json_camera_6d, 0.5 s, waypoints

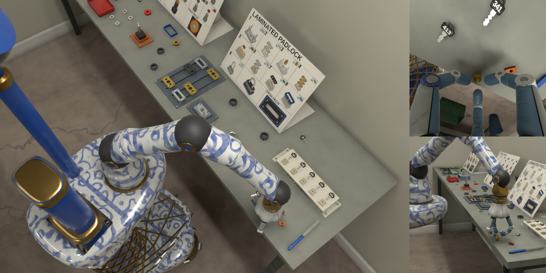R 208 287 1279, -2 49 87, 59 71 -38, 26, tips 0 -21 133, 18 11 133, -18 10 133. Base. Camera 1285, 0 -49 -87
{"arm": {"position": [0.208, 0.287, 1.279], "rotation": [0.807, -0.506, 0.303, 0.590, 0.710, -0.384], "gripper": 0.026, "thumb": [0.000, -0.021, 0.133], "index": [0.018, 0.011, 0.133], "middle": [-0.018, 0.010, 0.133]}, "base": [0.000, 0.000, 0.000]}

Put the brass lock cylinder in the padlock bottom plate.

{"arm": {"position": [0.209, 0.293, 1.290], "rotation": [0.807, -0.508, 0.301, 0.590, 0.708, -0.387], "gripper": 0.025, "thumb": [0.000, -0.021, 0.132], "index": [0.018, 0.011, 0.133], "middle": [-0.018, 0.011, 0.133]}, "base": [0.000, 0.000, 0.000]}
